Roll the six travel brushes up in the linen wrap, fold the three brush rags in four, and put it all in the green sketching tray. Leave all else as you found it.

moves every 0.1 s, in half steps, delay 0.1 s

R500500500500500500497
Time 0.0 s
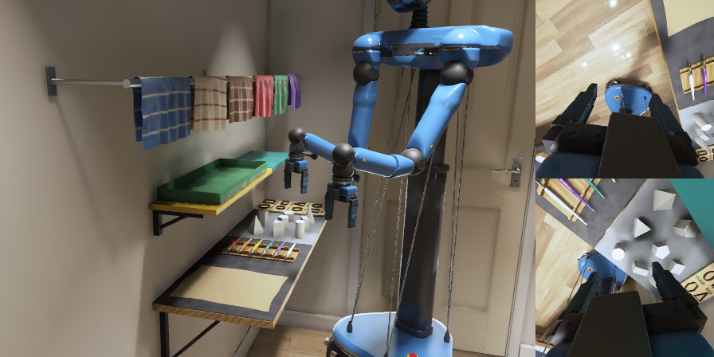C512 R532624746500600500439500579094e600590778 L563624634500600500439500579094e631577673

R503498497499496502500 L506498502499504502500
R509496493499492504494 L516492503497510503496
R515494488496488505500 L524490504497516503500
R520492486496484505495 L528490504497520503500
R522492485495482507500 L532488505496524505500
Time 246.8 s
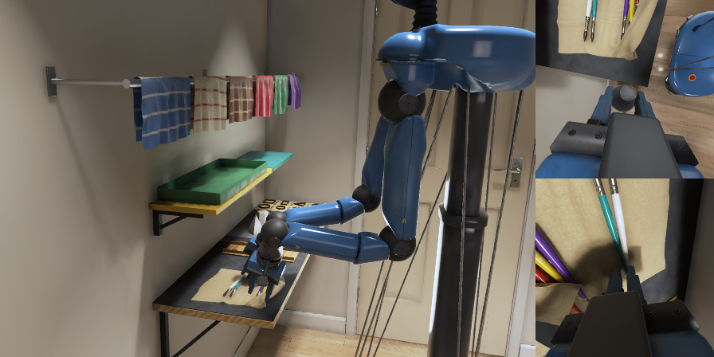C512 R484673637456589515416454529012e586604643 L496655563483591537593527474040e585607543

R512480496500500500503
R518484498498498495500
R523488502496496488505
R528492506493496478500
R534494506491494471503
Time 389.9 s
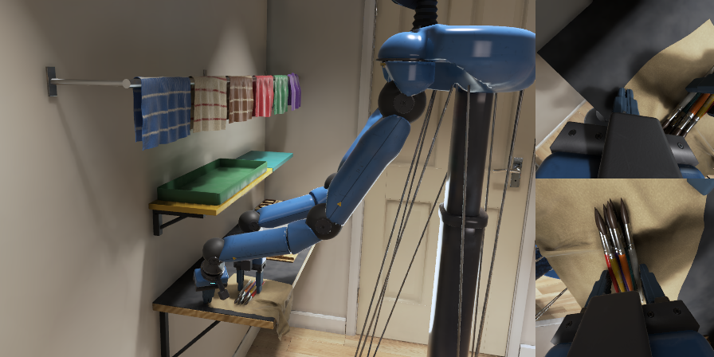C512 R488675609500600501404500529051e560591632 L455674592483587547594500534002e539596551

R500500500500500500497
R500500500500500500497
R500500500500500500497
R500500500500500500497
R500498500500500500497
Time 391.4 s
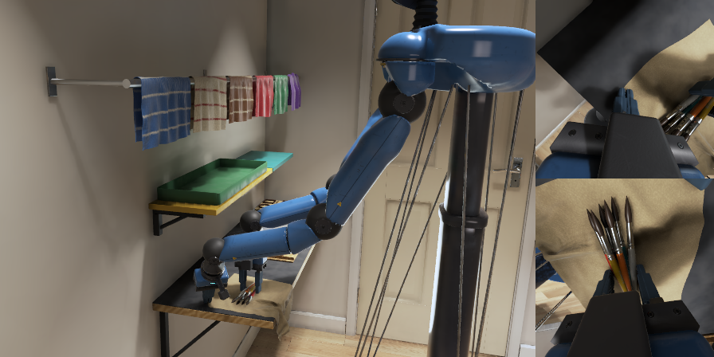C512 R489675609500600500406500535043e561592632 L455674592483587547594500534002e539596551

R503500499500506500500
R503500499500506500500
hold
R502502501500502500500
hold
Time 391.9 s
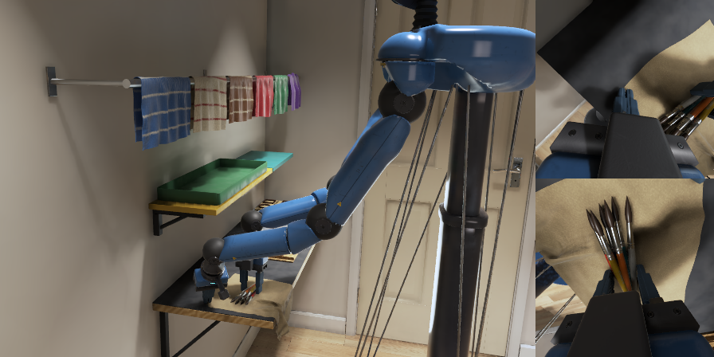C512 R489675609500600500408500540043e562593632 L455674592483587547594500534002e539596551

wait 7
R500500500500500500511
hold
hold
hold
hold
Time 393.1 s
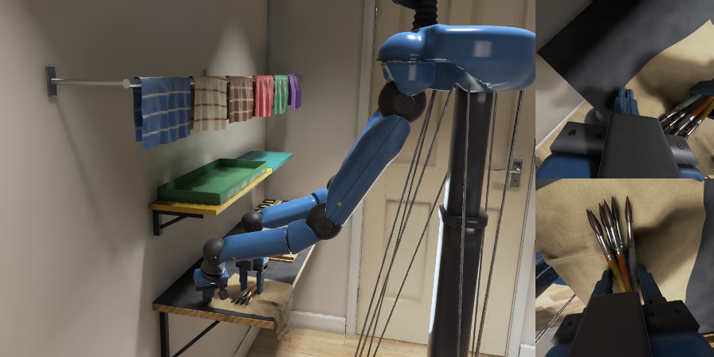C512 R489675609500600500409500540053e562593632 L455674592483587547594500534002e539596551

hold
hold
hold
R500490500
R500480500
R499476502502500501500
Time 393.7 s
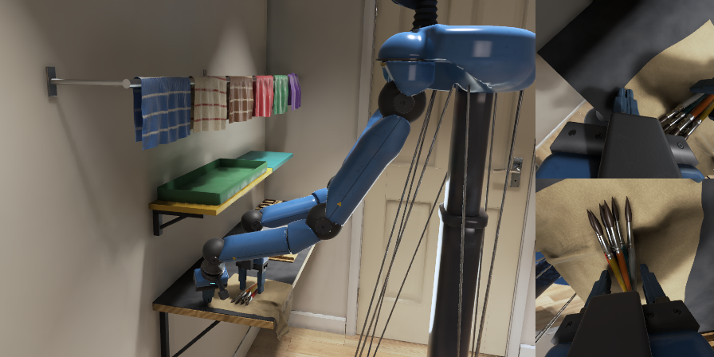C512 R489674609500600500409500540054e563593633 L455674592483587547594500534002e539596551

R499474502501500503500
R501476503501500503500
R501480503501502503497
R497484508502504505500
R495486515504508508500
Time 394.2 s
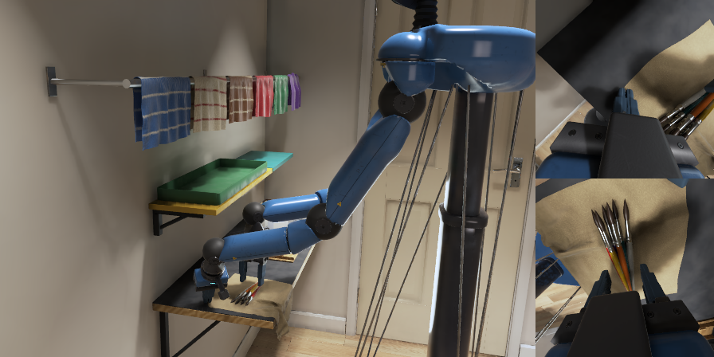C512 R489667610497600501409497541054e566595633 L455674592483587547594500534002e539596551

R493488525503514510500
R490490533504518514493
R487492538503522516500
R486492540501524515496
R484494539499524515500
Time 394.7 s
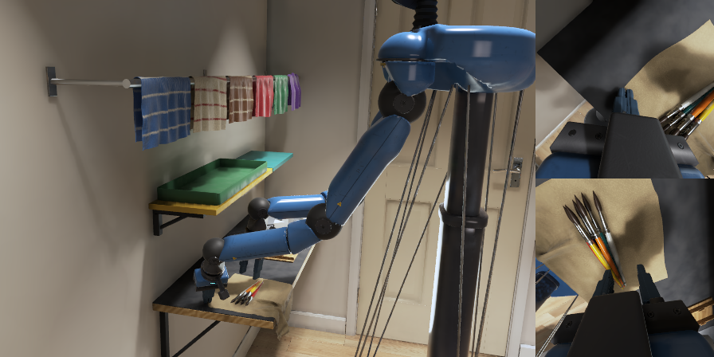C512 R486664618486599505418485555040e571598636 L455674592483587547594500534002e539596551

R485498535497522514500
R484500533495520513500
R483502530492520512496
R481504529487522512500
R481506529483522513500
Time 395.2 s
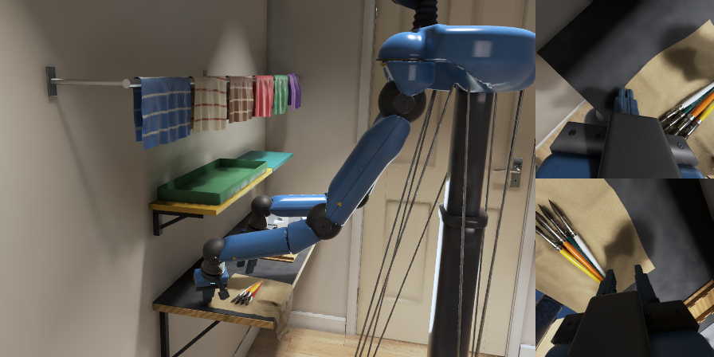C512 R482664627474597504434480572036e575600640 L455674592483587547594500534002e539596551

R481508529478522513500
R479508529476522513496
R478508526476522513500
R479510524478520513500
R482510521479518512500
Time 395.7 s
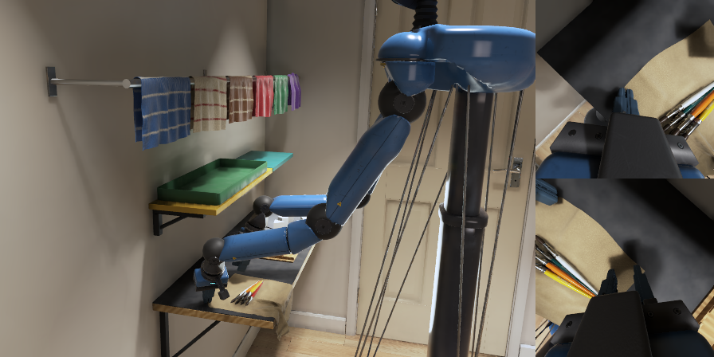C512 R476666635462592491453490588032e577601645 L455674592483587547594500534002e539596551

R484506520481516510496
R488504517485512507500
R492504512488510504500
R494502506494506504500
hold
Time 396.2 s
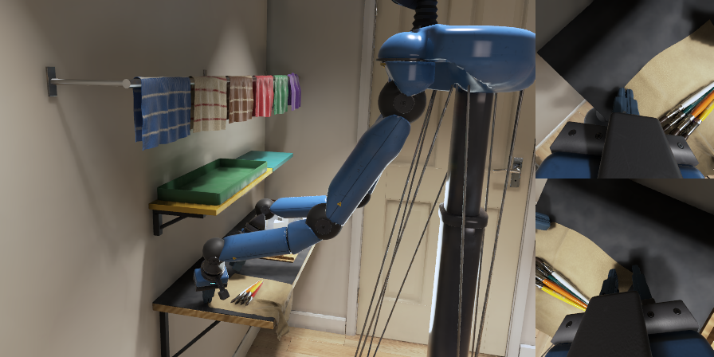C512 R472668640454587483465500594028e578602648 L455674592483587547594500534002e539596551

hold
hold
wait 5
R497506501
R497514501
R497518501
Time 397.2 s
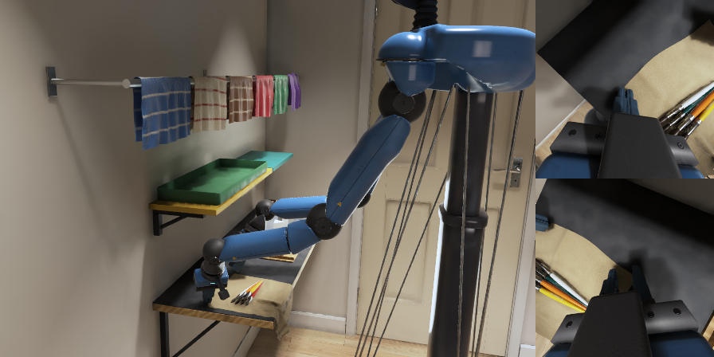C512 R472669640453587483465500594028e578602648 L455674592483587547594500534002e539596551

R497520501
R497518501
R497514501500498500500
hold
R500502500
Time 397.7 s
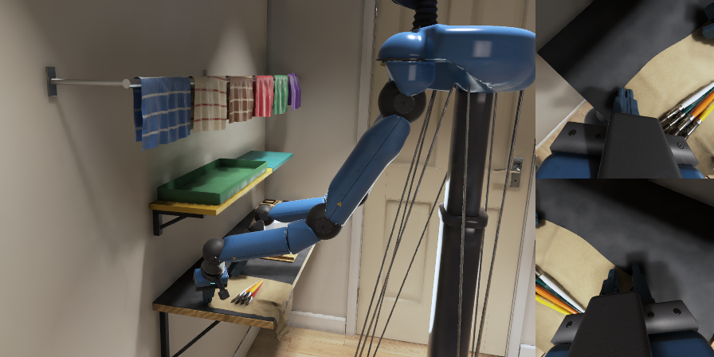C512 R471674640453587482465500594028e576601648 L455674592483587547594500534002e539596551

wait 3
R500500500
R500502500
R498504499
R498502499500500500496
R499504497
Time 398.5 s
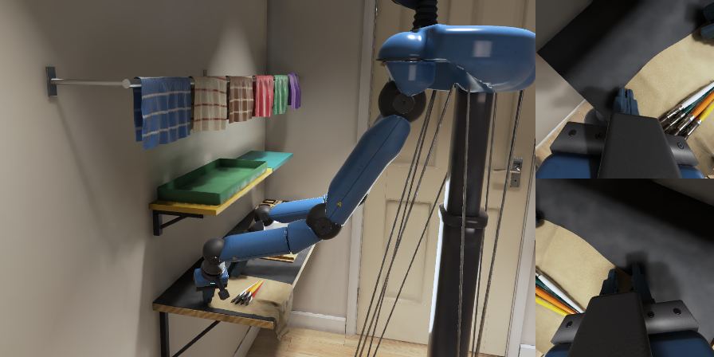C512 R471674640453587482465500594028e575601648 L455674592483587547594500534002e539596551

R501504496500500500490
R501504496
R502504494498500499495
R502504494
R504504495501500498497
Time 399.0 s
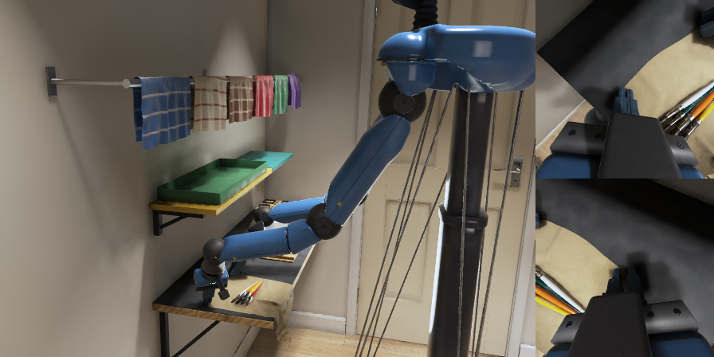C512 R471674639453586482465500594013e575601648 L455674592483587547594500534002e539596551

R504506495
R502506494500500500497
R503506492
R505506493501500498495
R504506495
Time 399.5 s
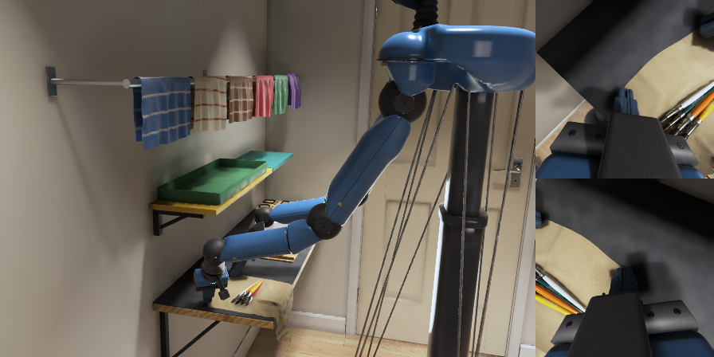C512 R472674638453586482465500594002e576601648 L455674592483587547594500534002e539596551

R502506494
R502506494498500499500
hold
hold
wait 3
R500502500500500500500 L499498502502498501500
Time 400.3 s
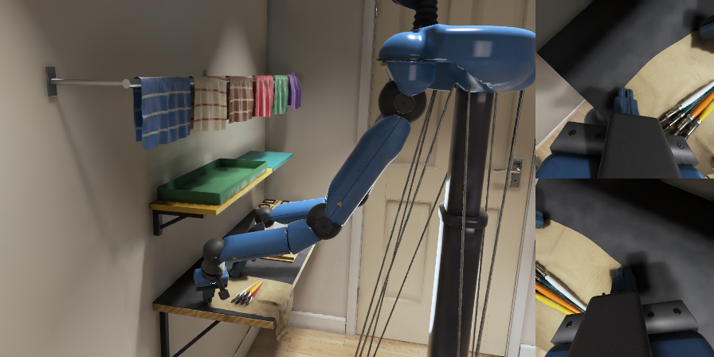C512 R472674637453586482465500594002e576601647 L455674592483587547594500534002e539596551

R497498503499498502500 L498494506504496501500
R494496506499498504500 L495492507506494502500
R493494508498498506500 L494492506506494502500
R492494510498498506500 L495496507504494501500
R492496512499496504500 L495498509504496501500
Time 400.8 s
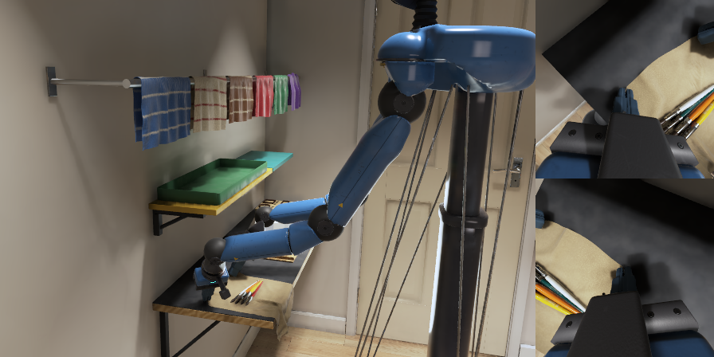C512 R471674638451585480463500593002e576601648 L454673593479585549592500539002e540597551

R489498513499496504500 L494500511506496502500
R488500515498496506500 L493498513506494502500
R488500517499496504500 L493498513504494501500
R488498517499494504500 L492500512504496501500
R487498512499494504500 L492500512503496503500
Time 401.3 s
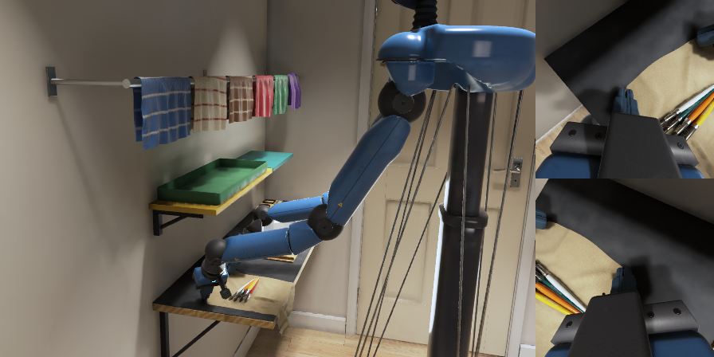C512 R467673642448583477460500591002e574600650 L452673597476582551590500543002e540596551

R485500512499496504500 L490498509503496503500
R485500512499496504500 L488498509504496501500
R484498509499496504500 L487498508504496501500
R482498508499496504500 L488500509504496501500
R481500510497496503500 L487500508505498504500
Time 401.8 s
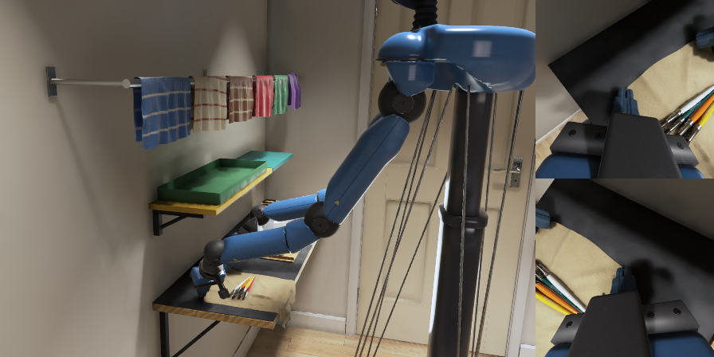C512 R463673645447580473455500589002e569598652 L449673599472580553589500546002e537595552

R481500510496496505500 L487498508503498503500
R482500508499496504500 L485498505504496501500
R482498508499496504500 L487500506504496501500
R485498507499496504500 L490500505
R488498504 L490498505502498501500
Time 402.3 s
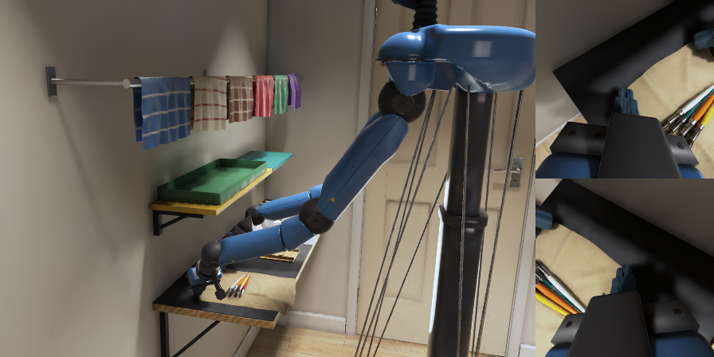C512 R457673648444577469452500587002e561594655 L445673601469577555587500549002e533592554

R492500504499498502500 L492498504502498501500
R495498502
hold
hold
hold
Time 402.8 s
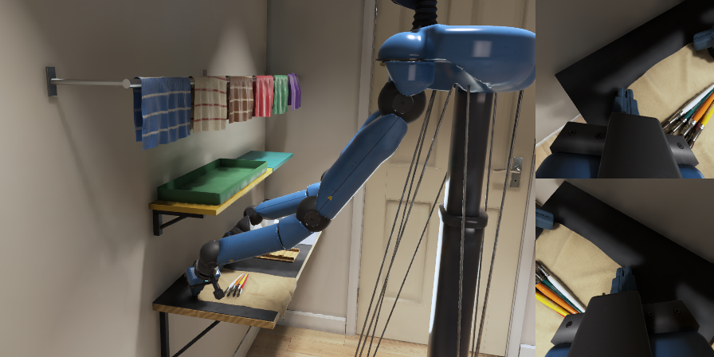C512 R456673648444577468451500587002e560592655 L444673602469577556587500549002e532592554

hold
hold
hold
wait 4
R490498503 L490498503501500503500
R480496508499500502500 L481498506503500503500
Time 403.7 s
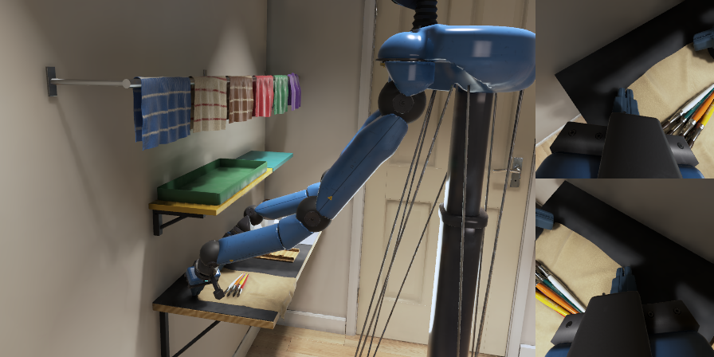C512 R456673648444577468451500587002e560592655 L444672602469577556587500549002e532592554

R478494509 L479498505
R483496507497500501500 L482498504502502501500
R490492505 L490494503
R499488502499500502500 L500488500
R505482498 L507482498
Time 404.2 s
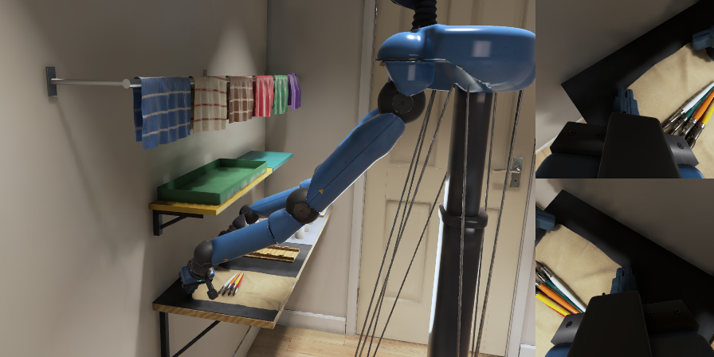C512 R451672650443576467451501587002e554588657 L439672603468575558587500549002e525586555

R507478498499500502500 L507478498502500501500
R507478498499500502500 L507478498504500501500
R504478499 L507480498
R507482498 L507480498502498501500
R510482497 L507482498
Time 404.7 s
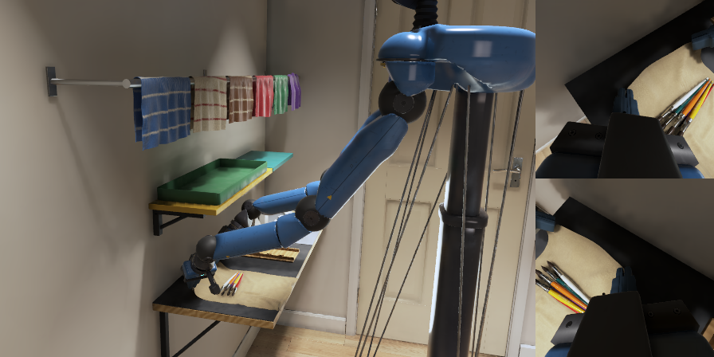C512 R453666650442575467451500587002e560592656 L441666603468574559587500549002e532592553

R511482498499502502500 L510484497500498500500
R511482498 L510482497
R512484496500502500500 L512484496500498500500
R512486496500504500500 L512484496500496500500
R512486496500504500500 L514486496500496500500
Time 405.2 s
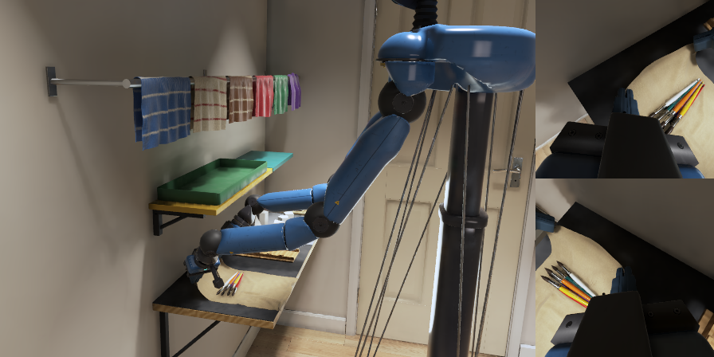C512 R456661649441574468453500588002e567597654 L444661602466574558586500551002e540596552

R512488496500504500500 L514488496500496500500
R514490496 L516490497
R517492495500502500500 L514492496500498500500
R515492495 L515494495
R517494495500502500500 L517494495502496501500
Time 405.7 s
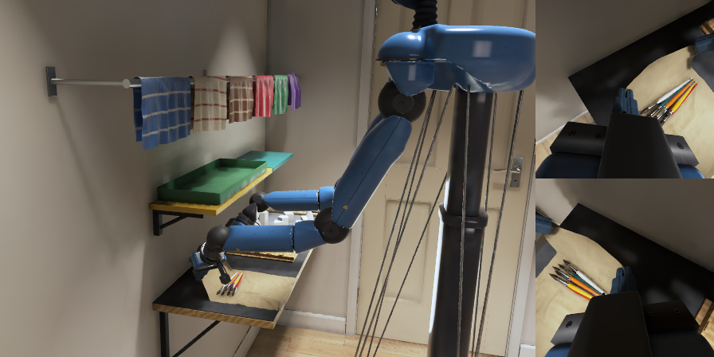C512 R460659648440574470455500589002e572599653 L447659601465574557585500553002e544599551

R518496496499504502500 L519496494
R519496494 L519496494501498503500
R521496495499502502500 L521496495501498503500
R521496495497502501500 L521496495502496501500
R521496495497502501500 L521498495
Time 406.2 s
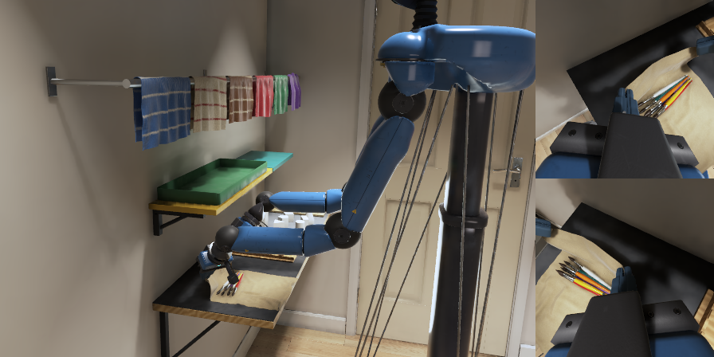C512 R465657647439574471458500591002e579602652 L452657599462573557583500555002e552602549

R521498495499504502500 L519498494502498501500
R519498494 L519498494501498503500
R519498494499502502500 L519498494501496503500
R518500496499502504500 L519500494
R519502494499502504500 L519502494502498501500
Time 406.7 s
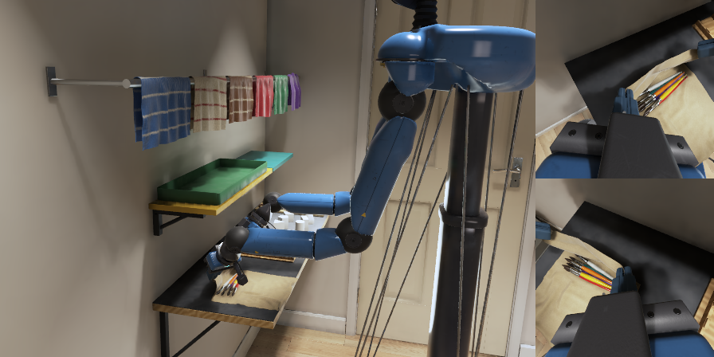C512 R471657645437572472460500592002e587604650 L458657597459572557581501558002e560604548

R519502494499502502500 L519502494504498501500
R519504494499502502500 L519504494504498501500
R517506495499504504500 L517506495503496503500
R518508496 L517508495
R518508496499502504500 L518508496502498501500
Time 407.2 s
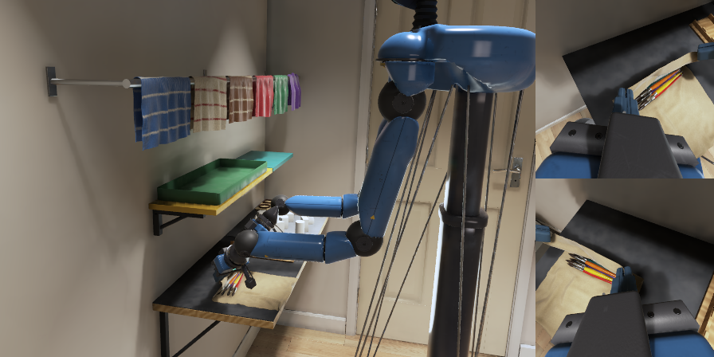C512 R475658644434570473463500593002e593606649 L463658596457570557580500560002e566606546

R517508495499502504500 L517508493502498501500
R515510495499502502500 L515510495501496503500
R514510496499504502500 L515510495501496503500
R516512497499504502500 L515512495502496501500
R514512496499504502500 L512514496504496501500
